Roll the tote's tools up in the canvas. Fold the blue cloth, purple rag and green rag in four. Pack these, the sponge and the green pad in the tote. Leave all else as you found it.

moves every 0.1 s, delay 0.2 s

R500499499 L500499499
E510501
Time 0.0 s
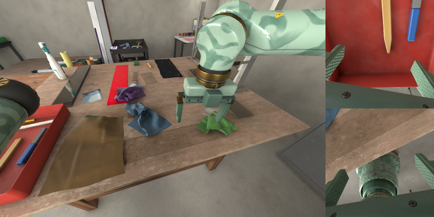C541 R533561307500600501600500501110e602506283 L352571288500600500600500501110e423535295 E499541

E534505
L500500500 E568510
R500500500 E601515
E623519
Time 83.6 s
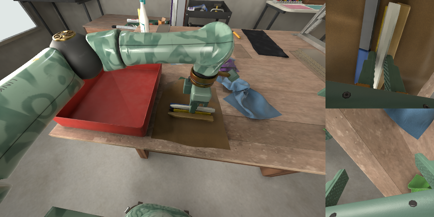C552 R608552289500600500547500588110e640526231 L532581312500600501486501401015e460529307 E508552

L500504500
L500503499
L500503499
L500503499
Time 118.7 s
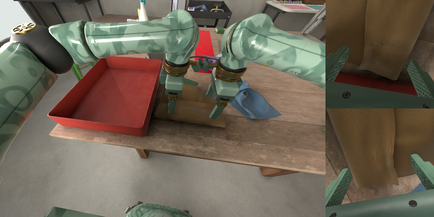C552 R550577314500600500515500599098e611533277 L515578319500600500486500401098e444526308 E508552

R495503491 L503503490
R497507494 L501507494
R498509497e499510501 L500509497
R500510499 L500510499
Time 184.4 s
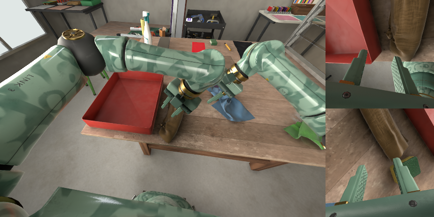C552 R553585332454588510432458560043e618559270 L509587316462592510571536439041e458530311 E508552

R518496492494510493497 L482493508494516494500
R519495492494510493500 L482494508494516494500
R519496492494510493500 L483494509494516494496
R518495492495510493500 L483494508494517494500
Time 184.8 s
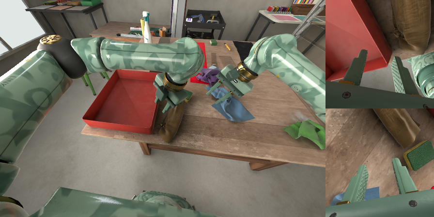C552 R560584330463593509437468571040e621555269 L502585319472596510558525423041e447533313 E508552

R518496492495510493496 L482494508494517494500
R516496492494510492500 L482495508494517494500e473509496
R516496492494510492500 L482495508494516495500e474505495
R515496492495511493500 L482495508494517495500e476507494
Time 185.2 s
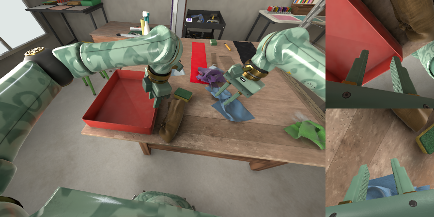C552 R567582326474596506446480582036e624550267 L495583323483598506539513409037e435539312 E508552

R515497492496512493496 L481496507495517495496
R515498492496513493500 L481497508496518496500
R514498492497515494500 L480498509498518497500
R512498491497516494500 L480499509499519498500e480504493
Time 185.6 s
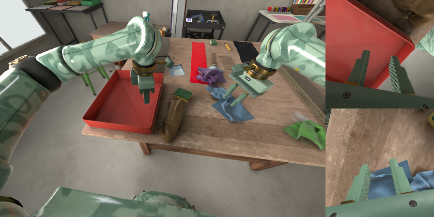C552 R574581323484599503459491591032e626544267 L487582326492600502516503401033e424542310 E508552

R511499491498515494500 L480499508499519498500e480501493
R510499491498515494500 L480499509499519497500e482504492
R510500492498515494497 L480499509499518497497e484509492
R508499494498513495500 L483499507499515498500e488507493
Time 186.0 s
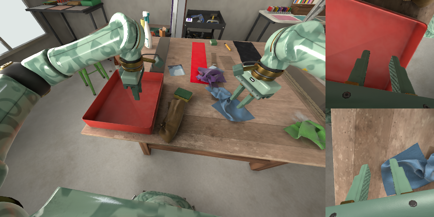C552 R579581320493600502480496598032e628540264 L479581330497600501489500401033e416544306 E508552

R506500495498509496500 L488500504500511499500e491503495
L494499502
L498500500500501500500
R500499499500500500500
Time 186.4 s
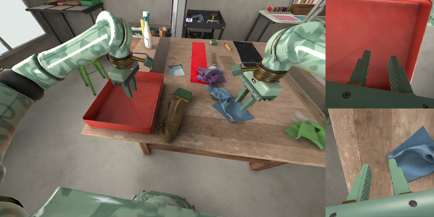C552 R582581318500600500496500600029e629537263 L473581332500600500470500405030e411547304 E508552

hold
hold
hold
B500498500
B500491500
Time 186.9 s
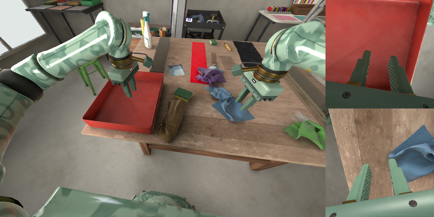C552 R582581317500600500496500600029e629537263 L473581333500600500470500405030e411547303 E508552

B500480500
B500469500
B500460500
B500453500
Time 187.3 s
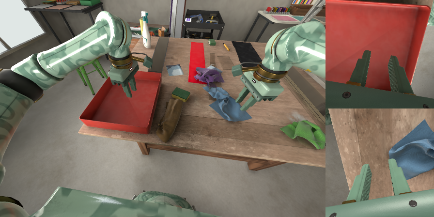C552 R582581317500600500496500600029e628537263 L473581333500600500470500405030e410547304 E508552

B500446500
B500441499
B500437499
B500436500
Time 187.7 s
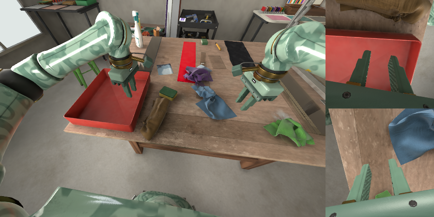C552 R582581317500600500496500600029e626537264 L473581333500600500470500405030e408547304 E508552

B500438500
B500442500
B500446500
B500453500
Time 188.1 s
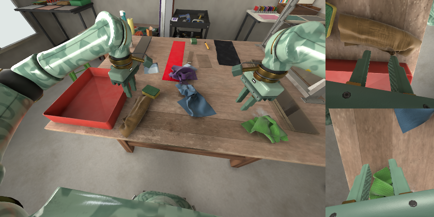C552 R582581317500600500496500600029e626537264 L473581333500600500470500405030e407547304 E508552

B500462499
B500472499
R498499500 B500482500
hold
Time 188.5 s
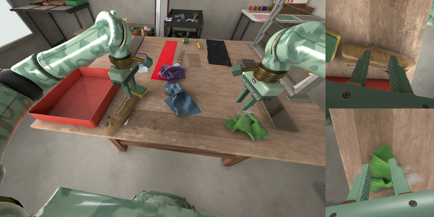C552 R582581317500600500496500600029e627537264 L473581333500600500470500405030e409547304 E508552

hold
hold
hold
hold
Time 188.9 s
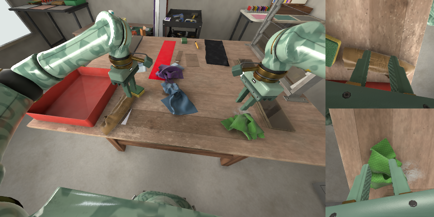C552 R582581317500600500496500600029e629537263 L473581333500600500470500405030e411547303 E508552

hold
hold
E498500
E486497
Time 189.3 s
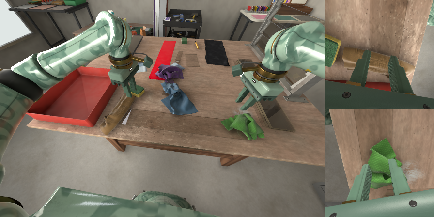C552 R582581317500600500496500600029e629537263 L473581333500600500470500405030e411547303 E508552

E470493
E464491
hold
hold
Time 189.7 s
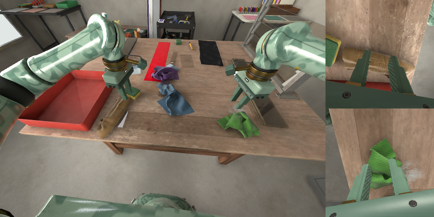C551 R576581322500600500490500599029e626537271 L466581330500600500476500403030e406547297 E504551

hold
hold
hold
hold
hold
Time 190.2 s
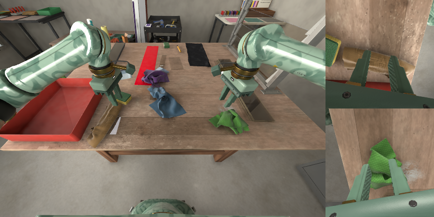C550 R569582327500600500483500598029e623538279 L459582327500600500483500401030e401548289 E500550

R494503503500499500500 L505503505500503500500
R486507506500497500500 L512507511500507500500
R477512511500495500500 L520512518500512500500
R472515514500494500500 L525515523500516500500
R469516515500494500500 L527517526500517500500
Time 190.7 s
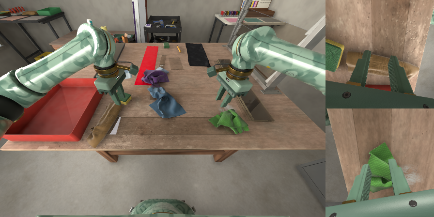C550 R565584328500600500480500598029e621539281 L462584330500600500477500403030e404549291 E500550

R468516515501494500500 L527517526501517500500e536515512
R467516516501494500500 L528517526501517500500e537514510
R468516516501494501500 L528516527502518500500
R468516516501494501500 L528517527501518500500
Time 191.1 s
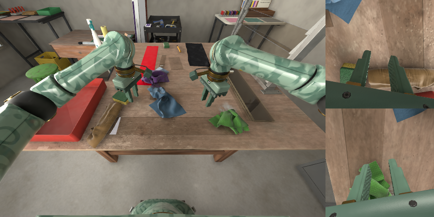C550 R551591336501600499471501596029e607544292 L475592342500600499451499413030e422557297 E500550

R469517515501494500500 L527517526501517499497
R472518513501494500500 L525519523501517499497
R476521511501494500500 L521522519502516500497
R482528509501496501500 L515529513502510500500
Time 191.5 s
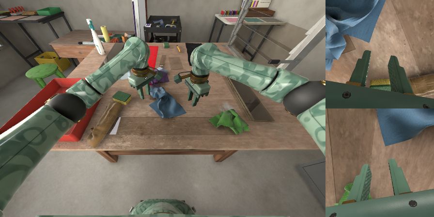C550 R540598341501600499463501593029e597548296 L484598351500600499433499425027e436561299 E500550

R488534505 L509534508
R494531502 L504531505
R499523500 L502523502
R500512500 L501512500
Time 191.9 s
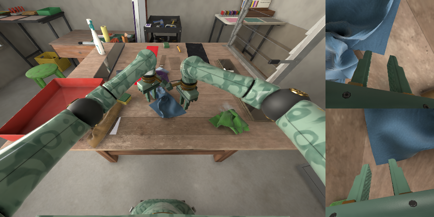C550 R533610344500600499459501591029e589555298 L490611356500600499425499434027e448565298 E500550

hold
hold
hold
hold
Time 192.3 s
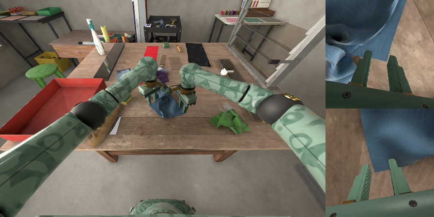C550 R533615345500600500459500591029e588559297 L490615357500600500425500434027e449567297 E500550

hold
hold
L500499500
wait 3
R501501500 L500501500
R502503501 L500503500
R503506502 L500506500
R503508502 L500508501500501500500
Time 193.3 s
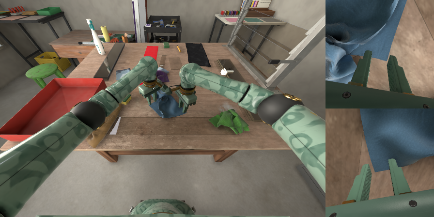C550 R533615345500600500459500591029e588559297 L490615357500600500425500434027e450567297 E500550

R503509503 L500509502
R504508503 L500508502500500501500
R503506502 L501506501
R503505501 L501504500500500500500
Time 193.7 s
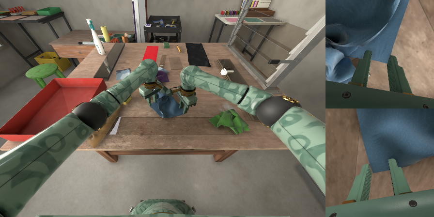C550 R534618346500600500459500591029e587561297 L490619358500600500424500434027e451567297 E500550

L500502500
hold
R500499500500500500497
hold
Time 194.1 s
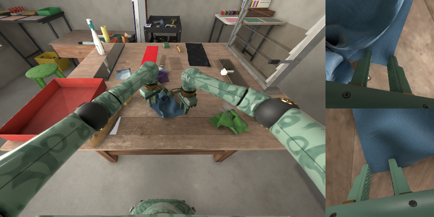C550 R536620347500600500459500591029e587562296 L490621358500600500425500434027e452567297 E500550

hold
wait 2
R500500499 L500500499
R500501499 L500502499
R500503499 L500503499
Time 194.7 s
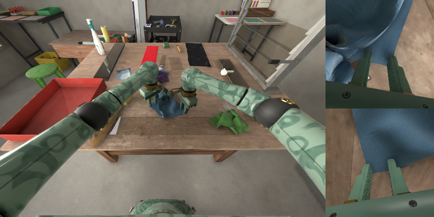C550 R536620347500600500459500591026e587562296 L490621358500600500425500434027e452567297 E500550

R500503500 L500503500
R500503499 L500503500
L500504500
hold
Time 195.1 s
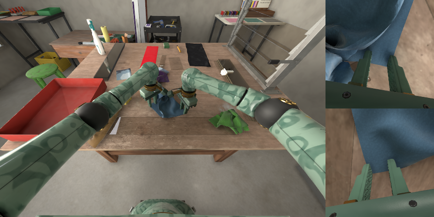C550 R536621347500600500459500591026e587562296 L490622359500600500425500434027e452568297 E500550

L500503500
hold
L500502500
R500503500499500500494 L500502500500500500493
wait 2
R500503499 L500503500500500500504
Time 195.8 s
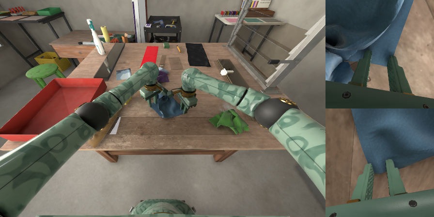C550 R536621347500600500459500591021e587562296 L490622358500600500424500434027e452568297 E500550

L500503499500500500490
R500502499
R500503499500500500494
L500502500500500500504
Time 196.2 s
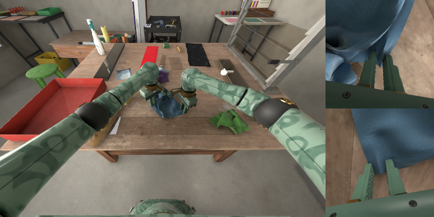C550 R536621347500600500459500591021e587562296 L490622358500600500424500435013e452568297 E500550

hold
L500503500
R500502499499500500495 L499503500500500500493
hold
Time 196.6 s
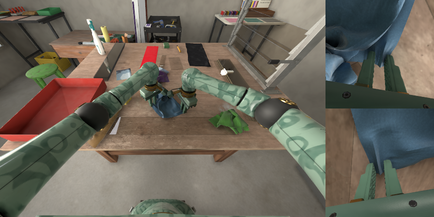C550 R535621347500600500459499591015e587562296 L490622358500600500424500435017e452568297 E500550

R500503500
hold
R500503499500500499497 L499503500500499500497
hold
L500503500500500500504
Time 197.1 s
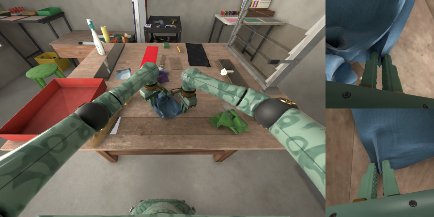C550 R535621347500600500459500591005e587562297 L490622358500600500424500435004e452568297 E500550

hold
R500503500499500500495 L500503499499500500495
hold
hold
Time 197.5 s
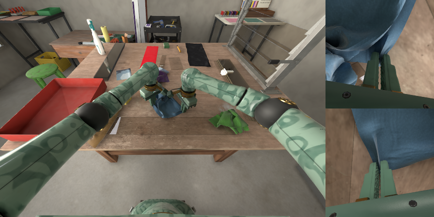C550 R535621347500600500459500591005e587562297 L490622358500600500424500435006e452568297 E500550

hold
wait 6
R500498499 L499498500500498500500
R500493500500501500500 L499492499500496500500
R500485500500503500500 L498484498500494500500
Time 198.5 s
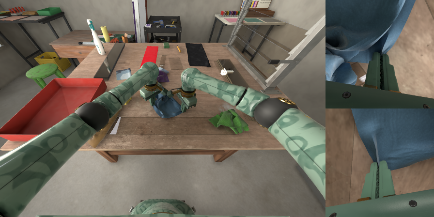C550 R535620347500600500459501591002e587562297 L490622358500600500425500434002e452568297 E500550

R501479500500504500500 L498478497500493500500
R501476500500504501500 L497476497500492500500
R501477501500503500500 L497477497500492500500
R500477502500504500500 L496477497500490500500
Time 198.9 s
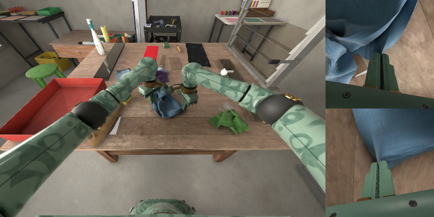C550 R536613347500600500464500593002e588558297 L489614357500600500432500427002e449566298 E500550

R500477502500506500500 L495477496500487500500
R501477502500508500500 L495477496500485500500
R501478502500508500500 L495477495500484500500
R501478503499508500500 L495477495499484500500
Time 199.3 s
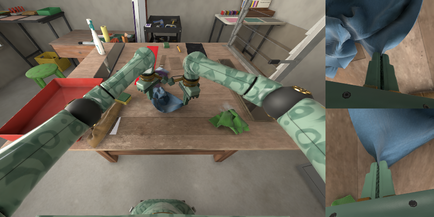C550 R536605348500600500470500595002e589554298 L488605356500600501443501418002e447565298 E500550

R501477503499508500500 L494477495499485500500
R502477503500508500500 L495477495499485500500
R501477503500507500500 L495477495500485500500
R501477503500507500500 L494477495500485500500
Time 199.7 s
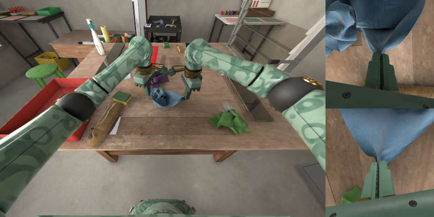C550 R536594349499600500483500598002e589546300 L486595354500600501465500406002e441559300 E500550

R501477504500507499500 L494478495500485500500
R502478504500508499500 L494478495499485500500
R502478503500508500500 L495478495499485500500
R501481502500506500500 L496481496500488500500
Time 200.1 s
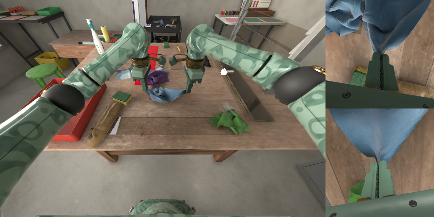C550 R537586351500600500491500600002e588541300 L484587353500600501484501401002e438554301 E500550

R501486501500504500500 L497486497500491500500
R500493501 L498493498
R500497500500501500500
L500499500
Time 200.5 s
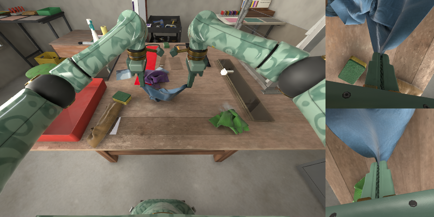C550 R537579352500600500499500600002e587535301 L482580351500600500500500400002e434547302 E500550

hold
hold
hold
R501500499
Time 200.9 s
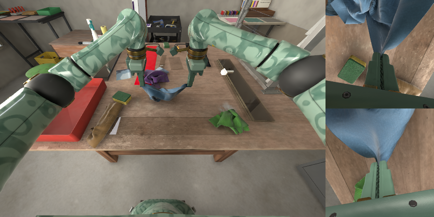C550 R537579352500600500500500600002e587535301 L482580352500600500500500400002e434547302 E500550

hold
hold
R500500500
hold
hold
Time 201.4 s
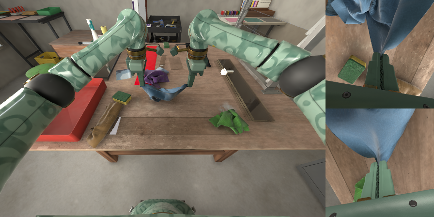C550 R537579352500600500500500600002e587535301 L482580352500600500500500400002e434547302 E500550

R500499499
hold
R500496499501500500500 L500496499
R501490500502500500500 L499490500502500500500
R502483500503500500500 L498482500503500500500
R502476500504500500500 L498476500504500500500
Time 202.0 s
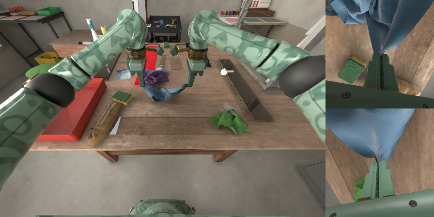C550 R537579352500600500500500600002e588535301 L482579351500600500500500400002e434546302 E500550

R502472501505501500500 L497472501505500500500e492479500
R502471501505501500500 L497472501505499500500
R502472501505500500500 L497472501505500500500
R503472501505500500500 L498472501505500500500
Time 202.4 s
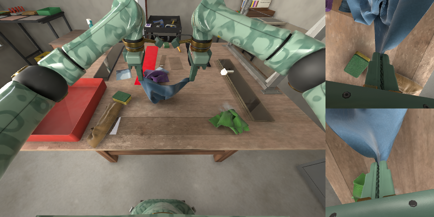C550 R538570353500600506500494600002e589530300 L481571352500600506500506400002e432540302 E500550

R503471501505500500500 L498471501505500500500
R502471501505500500500 L497471501505500500500
R502472501506500500500 L497471501506500500500
R502472502506500499500 L497472500506500499500
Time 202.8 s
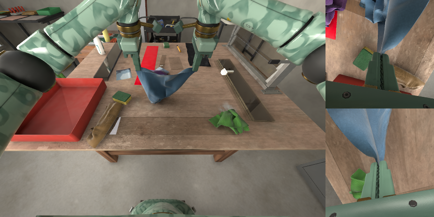C550 R539558353500599513500487599002e591523299 L480559353500599513500513401002e430532302 E500550

R502471501505500499500 L498472500505500500500
R502471501505500500500 L497471501505500500500e499479497
R502475501505500500500 L498474501505500500500e498481496
R502480501504500500500 L498480500504500500500
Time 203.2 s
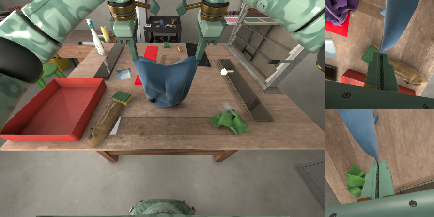C550 R540547354500598520500480598002e591517297 L479548353500598521500521402002e428525301 E500550

R501488500 L499488500
R500495500 L499495500501500500500
hold
hold
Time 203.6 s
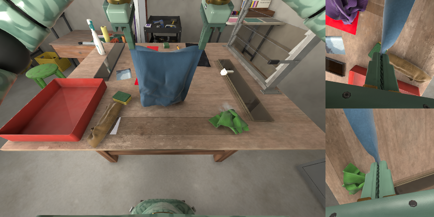C550 R541539355500597526500474597002e591513296 L478540354500597526500526403002e428520300 E500550

R500499499
hold
hold
hold
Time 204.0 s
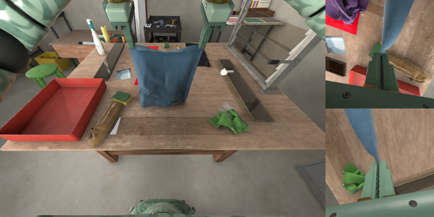C550 R541539355500597526500474597002e591513296 L478539354500597526500526403002e428520300 E500550

hold
hold
hold
hold
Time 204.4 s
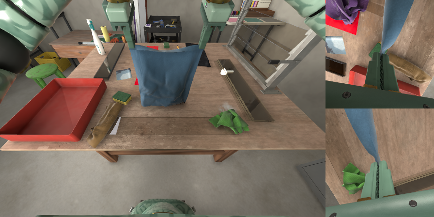C550 R541539355500597526500474597002e591513296 L478539354500597526500526403002e428520300 E500550

hold
hold
hold
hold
